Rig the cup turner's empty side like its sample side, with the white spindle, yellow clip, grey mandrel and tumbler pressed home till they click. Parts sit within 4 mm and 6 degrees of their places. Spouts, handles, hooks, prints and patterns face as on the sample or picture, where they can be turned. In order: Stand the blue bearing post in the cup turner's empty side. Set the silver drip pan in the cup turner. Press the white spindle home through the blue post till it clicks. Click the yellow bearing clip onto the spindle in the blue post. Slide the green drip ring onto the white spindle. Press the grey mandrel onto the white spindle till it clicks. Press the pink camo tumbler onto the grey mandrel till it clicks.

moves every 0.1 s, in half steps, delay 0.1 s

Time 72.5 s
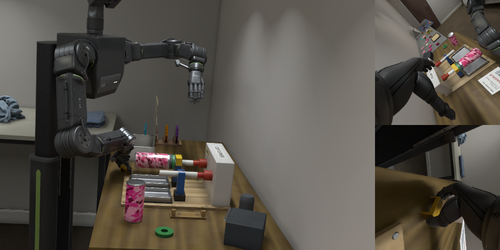C512 R450650700539586532437500578046t513510605i519569605m505569605r492534554l482533549e417599604 L511572707497600500491499600080t512521598i518401598m503400600r489400596l477404580e485529799

Rr500500498
Rr500500498l500500498
Rr500500498l500500498
hold
Rr500500498l500500498
R498496500
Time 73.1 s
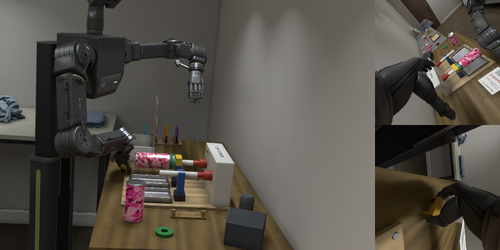C512 R450649700539586532437500578045t514511605i519569605m504568605r492534550l482534545e417599604 L511572707497600500491499600080t512521598i518401598m503400600r489400596l477404580e485529799

R498488500
R496472500r499501499l500501499
R494452502500502500500e496500498
R479438514500504500500
R459430533498506500500
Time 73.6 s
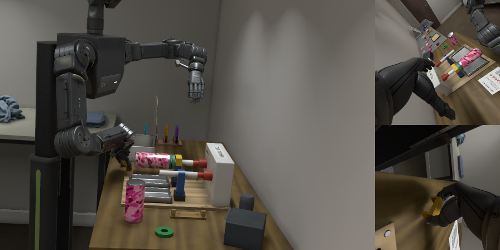C512 R450644700539586532437500578045t514511605i519569605m504568605r491534548l482535543e417599604 L511572707497600500491499600080t512521598i518401598m503400600r489400596l477404580e485529799

R461418539498510500500t503546480r500501499
R490404531498512500500
R531398506500514500500
R563404481500516500500
R581414461500516500500e567470483
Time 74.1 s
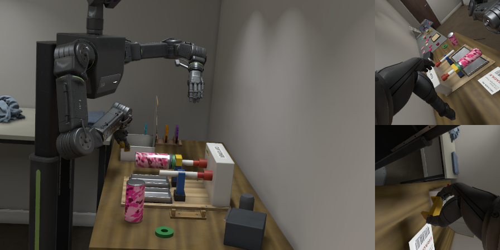C512 R448624705541587527444501583045t513511605i519569605m504568605r492535547l482535543e418602609 L511572707497600500491499600080t512521598i518401598m503400600r489400596l477404580e485529799

R588422451498518500500e574456466
R590428443498518500500e574438452
R589432437498518500500e566430445
R589438431500520498500t502546481r500501500e546434446
R588442427500520498500
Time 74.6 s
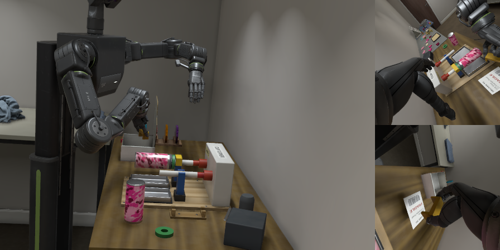C512 R468607693544587520456501590045t513511604i519569605m504568605r492535547l482535543e433592601 L511572707497600500491499600080t512521598i518401598m503400600r489400596l477404580e485529799

R588448421500520498500
R586452417500520500500
R585458413500520500500
R581466407500520498500
R576474402500520498500
